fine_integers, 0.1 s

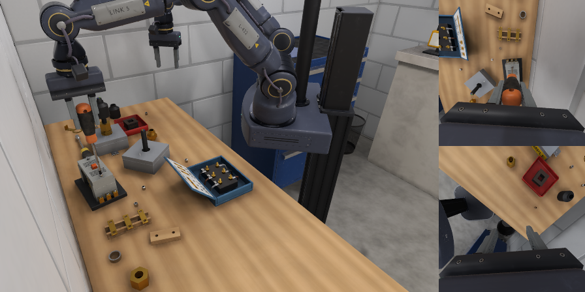R 481 0 1076, 0 0 -100, 100 0 0, 62. L 497 529 1095, 0 -1 -100, 76 65 -1, 32. Base. Camera 68 1092 1425, 16 -83 -53, -98 -19 0
48133,49,107626,22159,22234,-48,6167,49747,52910,109549,-13222,-28495,104,3233,0,0,0

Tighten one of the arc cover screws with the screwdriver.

48142,95,107632,22137,22267,-57,6167,49811,52917,110216,-6608,-30716,123,18,3,2,-2
